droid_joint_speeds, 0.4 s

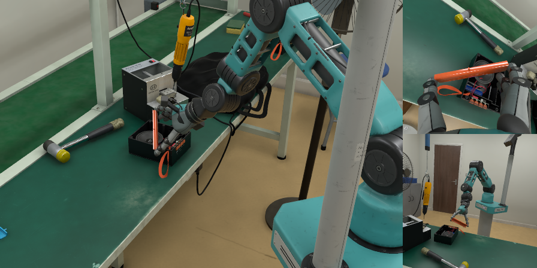R joints -21 53 107 -21 -25 31, 565 324 865, 52 56 -65, 85 -33 41, 103, tips 0 -65 121, 19 67 121, 0 53 124, -19 56 125. Camera -690 643 1657, 80 -28 -53, -31 -95 3

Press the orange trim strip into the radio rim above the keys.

[0.30, 0.10, 0.09, -0.34, -0.22, 0.83, 0.17, 0.000, 0.000, 0.000, 0.000, 0.000, 0.000, 0.000, 0.000, 0.000, 0.000, 0.000, 0.000]
